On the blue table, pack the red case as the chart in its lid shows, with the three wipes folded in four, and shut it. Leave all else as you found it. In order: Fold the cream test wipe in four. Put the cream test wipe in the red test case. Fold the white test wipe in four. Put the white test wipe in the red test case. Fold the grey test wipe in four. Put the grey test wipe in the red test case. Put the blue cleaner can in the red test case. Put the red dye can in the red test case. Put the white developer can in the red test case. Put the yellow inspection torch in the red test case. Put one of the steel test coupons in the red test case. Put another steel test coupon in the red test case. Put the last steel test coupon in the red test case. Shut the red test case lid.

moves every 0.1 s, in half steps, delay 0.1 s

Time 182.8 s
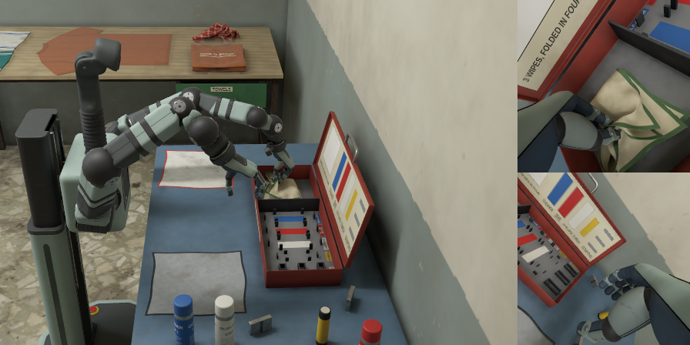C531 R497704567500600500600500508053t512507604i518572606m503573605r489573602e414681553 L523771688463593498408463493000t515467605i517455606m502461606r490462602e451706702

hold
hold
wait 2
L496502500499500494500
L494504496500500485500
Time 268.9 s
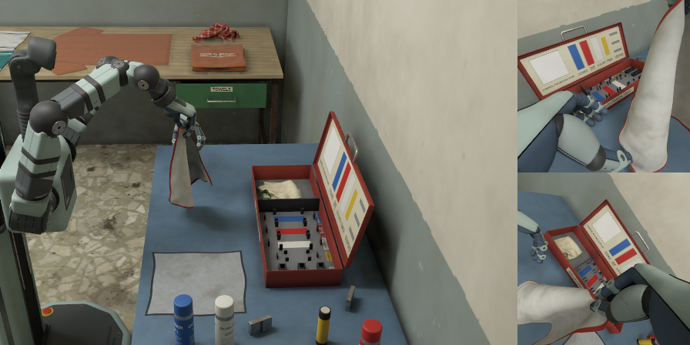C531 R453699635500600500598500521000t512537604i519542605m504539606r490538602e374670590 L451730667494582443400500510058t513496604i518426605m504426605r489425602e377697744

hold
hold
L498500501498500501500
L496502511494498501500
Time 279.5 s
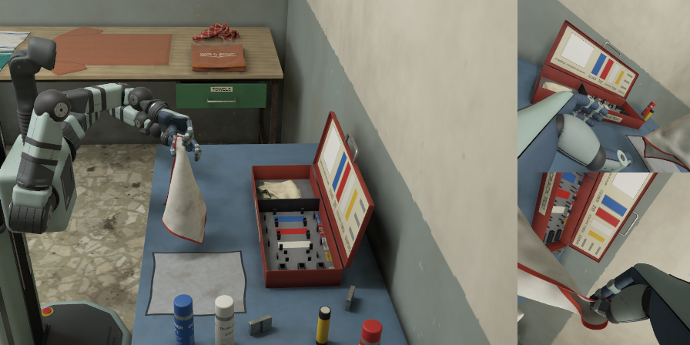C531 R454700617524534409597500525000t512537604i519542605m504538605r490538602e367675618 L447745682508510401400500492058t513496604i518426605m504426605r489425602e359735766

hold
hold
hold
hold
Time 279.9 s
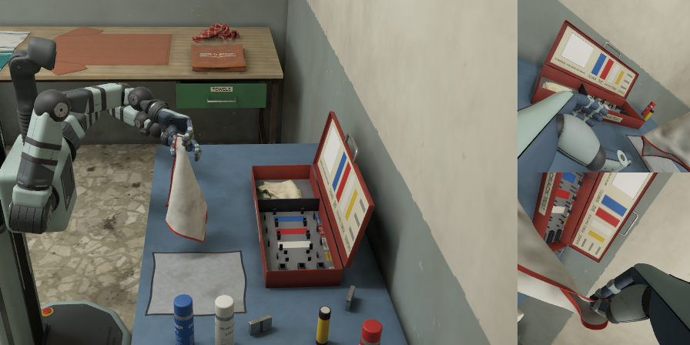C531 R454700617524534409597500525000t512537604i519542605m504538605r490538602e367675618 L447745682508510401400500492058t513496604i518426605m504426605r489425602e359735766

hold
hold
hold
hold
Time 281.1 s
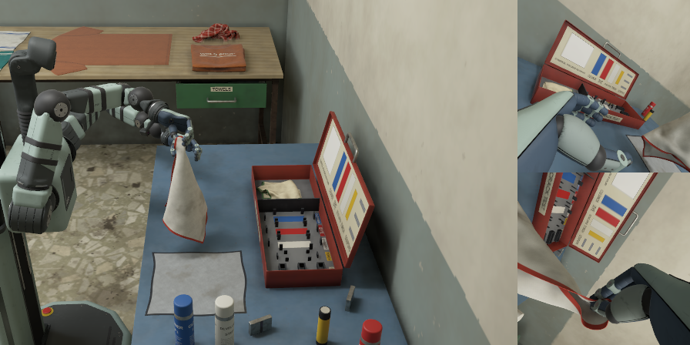C531 R454700617524534409597500525000t512537604i519542605m504538605r490538602e367675618 L447745682508510401400500492058t513496604i518426605m504426605r489425602e359735766

hold
hold
hold
hold
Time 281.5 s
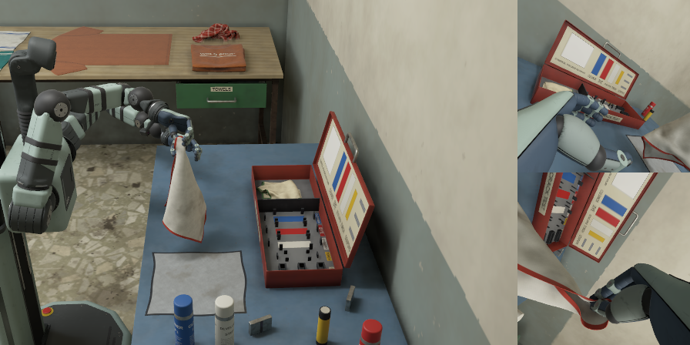C531 R454700617524534409597500525000t512537604i519542605m504538605r490538602e367675618 L447745682508510401400500492058t513496604i518426605m504426605r489425602e359735766

hold
hold
hold
hold
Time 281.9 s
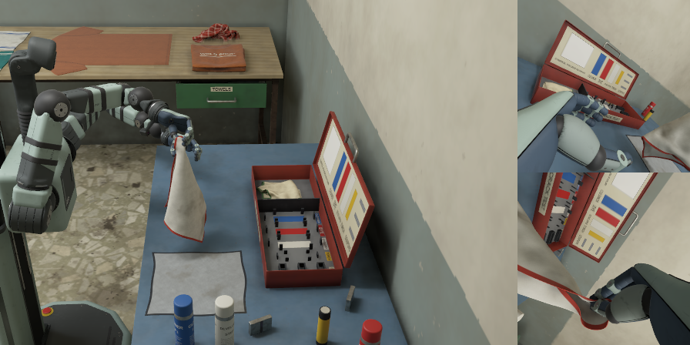C531 R454700617524534409597500525000t512537604i519542605m504538605r490538602e367675618 L447745682508510401400500492058t513496604i518426605m504426605r489425602e359735766

hold
hold
hold
hold
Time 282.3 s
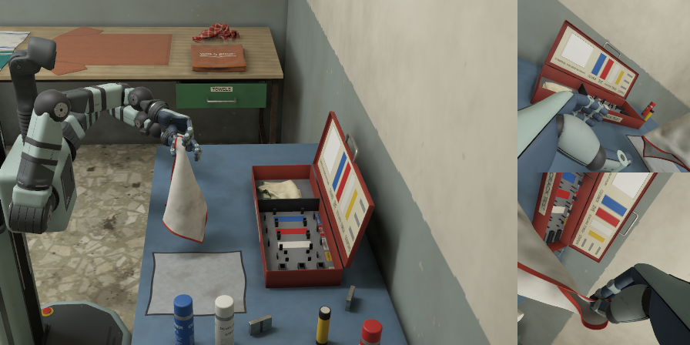C531 R454700617524534409597500525000t512537604i519542605m504538605r490538602e367675618 L447745682508510401400500492058t513496604i518426605m504426605r489425602e359735766

hold
hold
hold
hold
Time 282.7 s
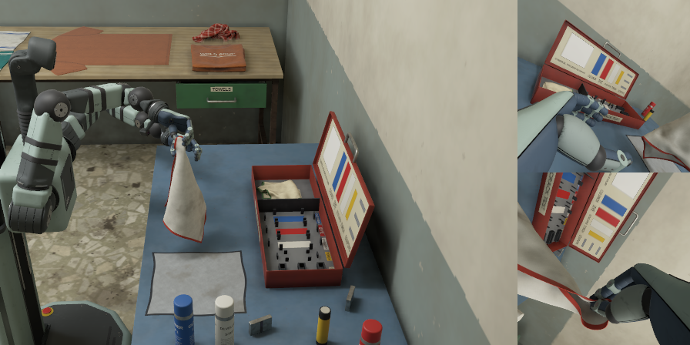C531 R454700617524534409597500525000t512537604i519542605m504538605r490538602e367675618 L447745682508510401400500492058t513496604i518426605m504426605r489425602e359735766

hold
hold
hold
hold
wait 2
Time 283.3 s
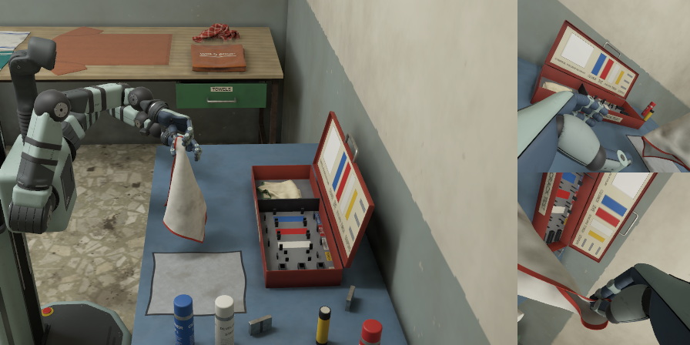C531 R454700617524534409597500525000t512537604i519542605m504538605r490538602e367675618 L447745682508510401400500492058t513496604i518426605m504426605r489425602e359735766

hold
hold
hold
hold
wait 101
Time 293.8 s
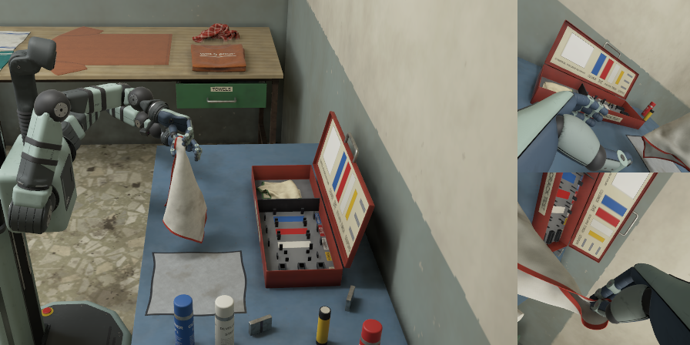C531 R454700617524534409597500525000t512537604i519542605m504538605r490538602e367675618 L447745682508510401400500492058t513496604i518426605m504426605r489425602e359735766

hold
hold
hold
hold
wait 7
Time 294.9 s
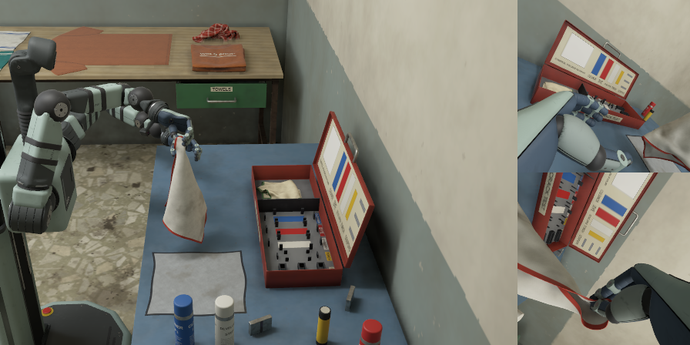C531 R454700617524534409597500525000t512537604i519542605m504538605r490538602e367675618 L447745682508510401400500492058t513496604i518426605m504426605r489425602e359735766

hold
hold
hold
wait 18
Le502490499
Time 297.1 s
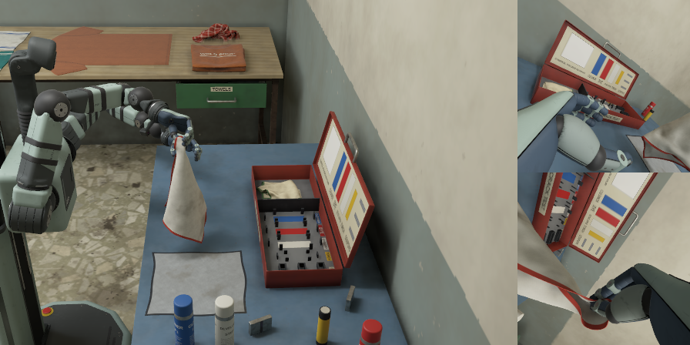C531 R454700617524534409597500525000t512537604i519542605m504538605r490538602e367675618 L447745682508510401400500492058t513496604i518426605m504426605r489425602e359735766

Le505478496
Le503474497
L498498496e503476497
Le509470491
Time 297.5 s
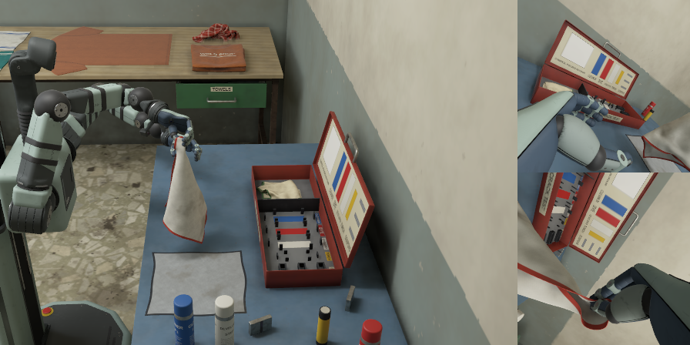C531 R454700617524534409597500525000t512537604i519542605m504538605r490538602e367675618 L447745682508510401400500492058t513496604i518426605m504426605r489425602e359732766

Le507466492
Le510462489
Le510462489
Le513460485
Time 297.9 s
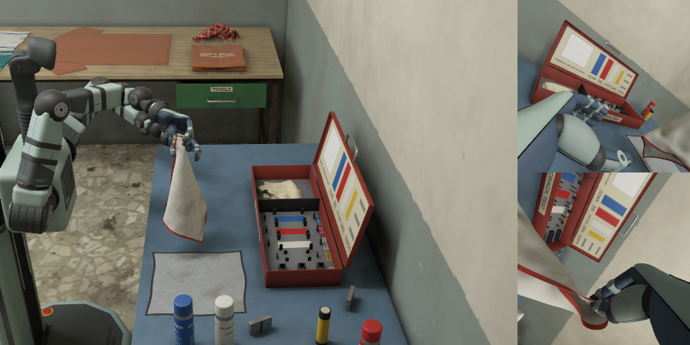C531 R454699617524534409597500525000t512537604i519542605m504538605r490538602e367675618 L447745681508509401400500492058t513496604i518426605m504426605r489425602e361724764

Le517452479
Le520452476
Le521452473
R503500497 L498500492500498500500t500495500i500503500m500503500r500504500e523460474
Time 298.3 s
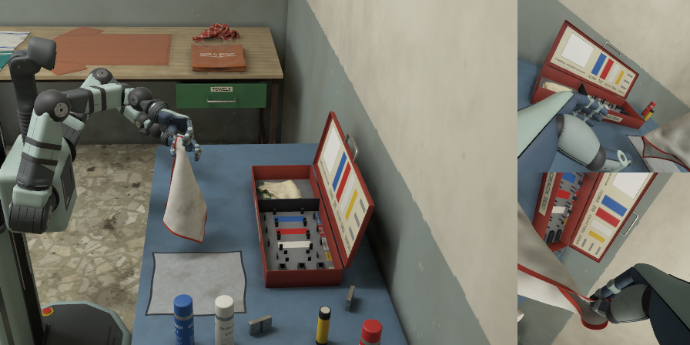C531 R454700617524534409597500525000t512537604i519542605m504538605r490538602e367675618 L447745682508510401400500492058t513496604i518426605m504426605r489425602e364714760

R513500494502500499500 L502500477499492498500t500493500i500505500m500505500r500506500e524478480
R520500491 L506502464497486499500e528492485
R524500491 L508502459497482499500t500494500i500505500m500505500r500505500
R526500490 L506500455497482499500t500500501i500501500m500502500r500504500
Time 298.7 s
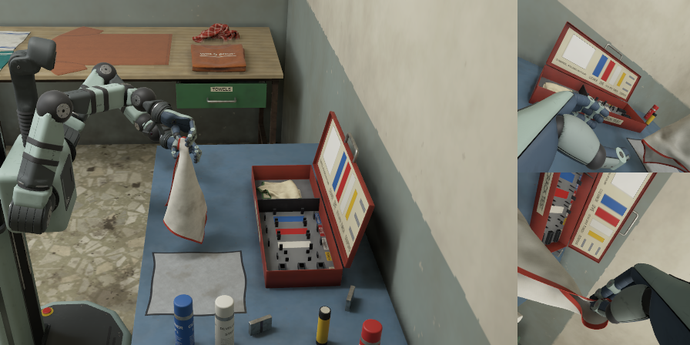C531 R457700616524534409597500525000t512537604i519542605m504538605r490538602e369675618 L448745678514509401401500486048t513491604i518430605m504430605r489430602e369708755

R526498490 L504500452497480499500t500494500i500503500m500502500
R528498489503500501500e531510495 L505500449497478497500t499500500i500501500r500501500
R528500489e532510494 L503500446497476497500t500497500i500502500r500501500e562492454
R526500490 L504500443495476498500t501489498i500507499m500505499e567492445
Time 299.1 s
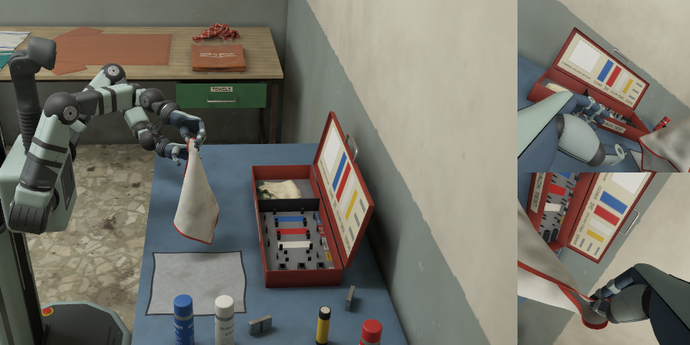C531 R463700615523535409597500525000t512537604i519542605m504538605r490538602e375677617 L450745668529506405404501471041t513487604i518433605m504433605r490434602e378707750

R522500490502500499500 L503500439495474498500t500500501i500501500m499500500
R519498493 L501500440497474499500t500502500m500501500
R517498494 L500500438497474499500
R515498493502500499500e522508494 L500500438495472498500i500499500
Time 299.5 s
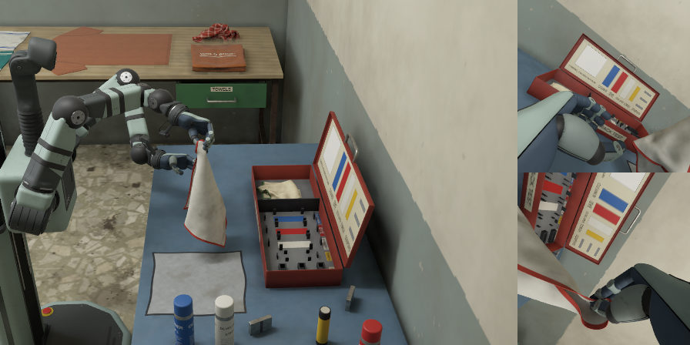C531 R469700613523537410597500525000t512537604i519542605m504538605r490538602e379679617 L452746655547504412412501453037t513484605i518435605m503434605r490434602e393706736

R510500493 L501502440495472498500e562494372
R506500493 L500502438497474497500e547500383
L499500441499474498500e536518406
L497498446499472498500e532530421
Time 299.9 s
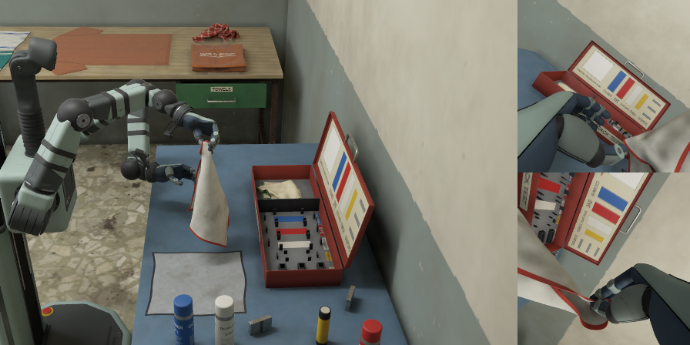C531 R472700612523537410597500525000t512537604i519542605m504538605r490538602e382680617 L453746642564501423423500436040t513487604i518434605m504435605r490434602e406706712

L494498448497472499500e525532427
L493498451498476501500e518532430
L493498452500478500500e512530435
L491500458500480500500e513536452
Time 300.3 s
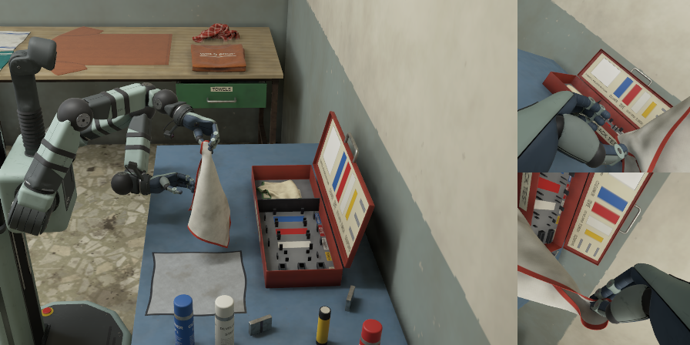C531 R472700613523537410597500525000t512537604i519542605m504538605r490538602e382680617 L453746631578500437437500422040t513487604i518434605m504435605r490434602e411711695

L492500468500484500500e517548485
R497498499501500502500 L493500475500488500500e522576519
R498500501 L498498486500490500500e521586530
R498500501 Le513554518
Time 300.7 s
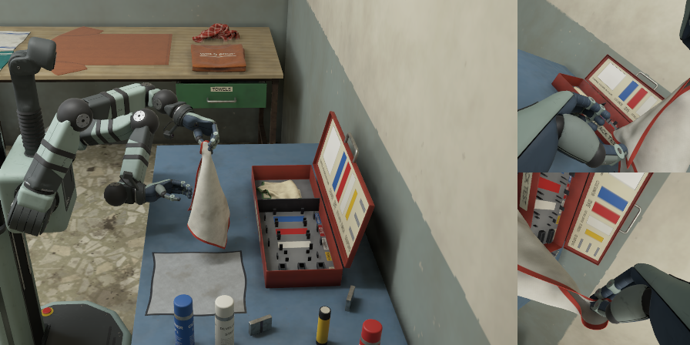C531 R472700612523538410597500525000t512537604i519542605m504538605r490538602e382680617 L451746623585500447447500415040t513487604i518434605m504435605r490434602e415723690

hold
hold
hold
hold
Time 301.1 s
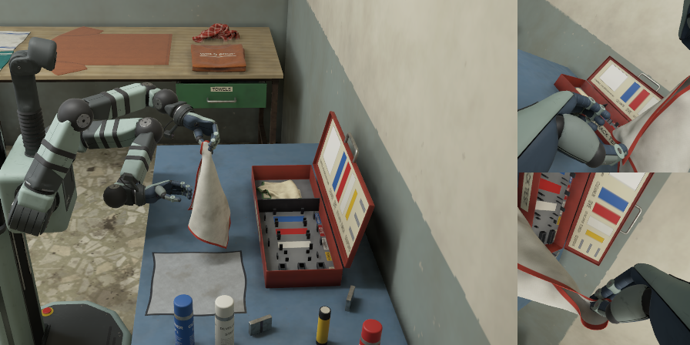C531 R472700612523538410597500525000t512537604i519542605m504538605r490538602e382680617 L452746623586500449449500414040t513487604i518434605m504435605r490434602e416729692

hold
hold
hold
hold
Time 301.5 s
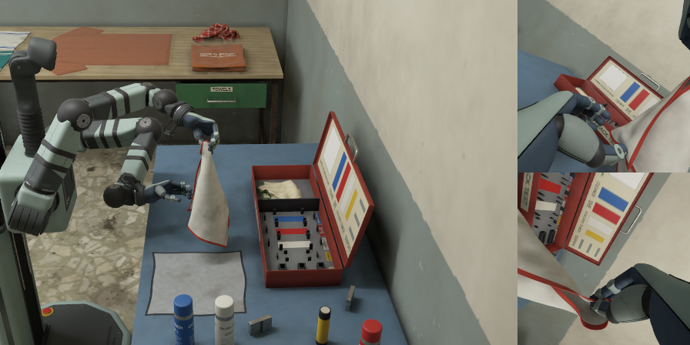C531 R472700612523538410597500525000t512537604i519542605m504538605r490538602e382680617 L452746623586500449449500414040t513487604i518434605m504435605r490434602e416729692

L496500502
hold
L498498501
hold
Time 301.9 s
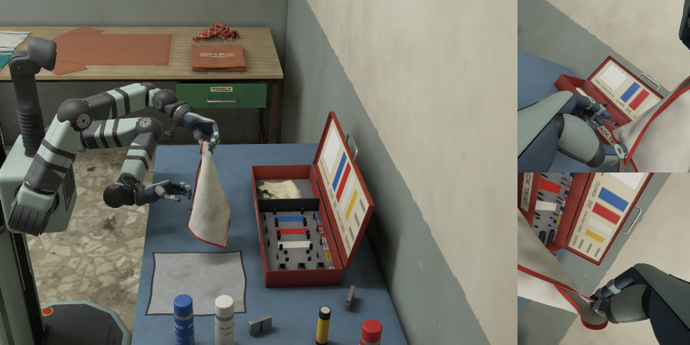C531 R472700612523538410597500525000t512537604i519542605m504538605r490538602e382680617 L451746623586500449449500414040t513487604i518434605m504435605r490434602e416729692

hold
hold
hold
hold
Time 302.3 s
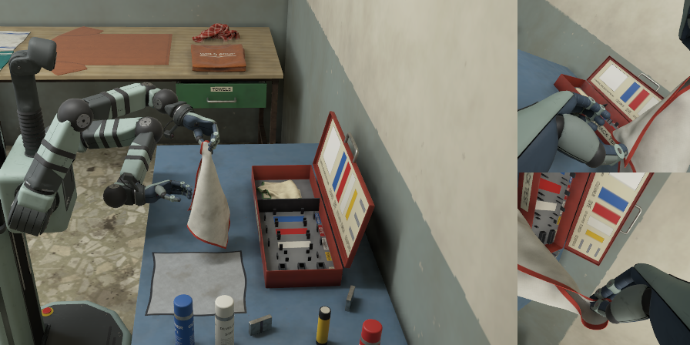C531 R472700612523538410597500525000t512537604i519542605m504538605r490538602e382680617 L452746623586500449449500414040t513487604i518434605m504435605r490434602e416729693

hold
hold
hold
hold
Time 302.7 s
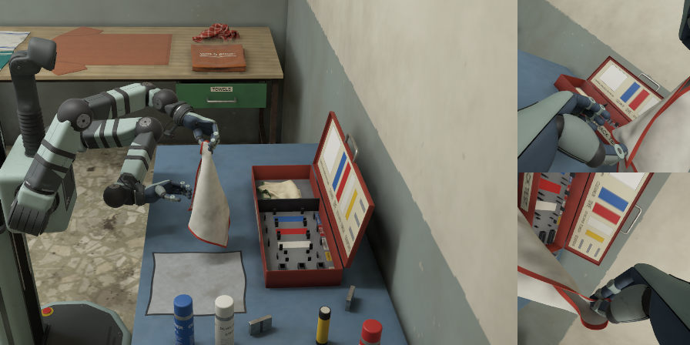C531 R472700612523538410597500525000t512537604i519542605m504538605r490538602e382680617 L452746623586500449449500414040t513487604i518434605m504435605r490434602e416729693

hold
hold
hold
hold
hold
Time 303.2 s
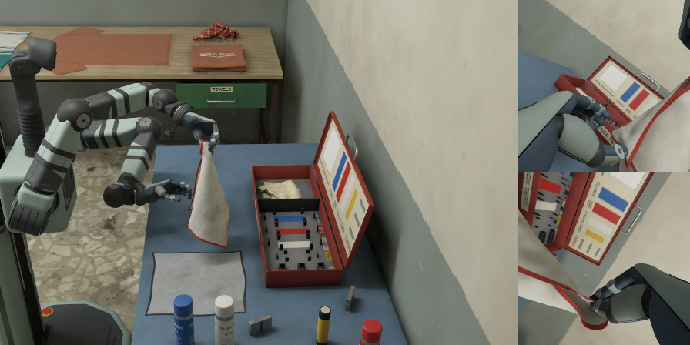C531 R472700612523538410597500525000t512537604i519542605m504538605r490538602e382680617 L452746623586500449449500414040t513487604i518434605m504435605r490434602e416729693

hold
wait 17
L499500498
L499500489
L501500482
